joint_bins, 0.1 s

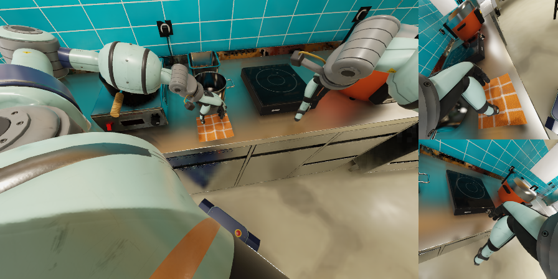R joints 101 20 -96 108 -118 84 -90, 539 7 1129, 0 0 -100, 100 0 0, 96, tips 15 -12 123, 21 106 124, 4 106 125, -13 107 122. L joints 87 77 -107 127 59 -41 30, 451 276 983, -1 1 -100, -85 53 1, 64, tips 15 -7 125, 21 -86 125, 3 -86 126, -13 -87 121. Torso joints 498. Camera 108 42 1432, 46 34 -82, 58 -81 -1

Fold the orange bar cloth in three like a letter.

128 128 128 128 128 128 128 255 128 128 128 128 128 128 128 128 128 128 128 128 123 125 133 134 107 110 167 170 128 128 128 128 128 128 128 128 128 128 128 128 128
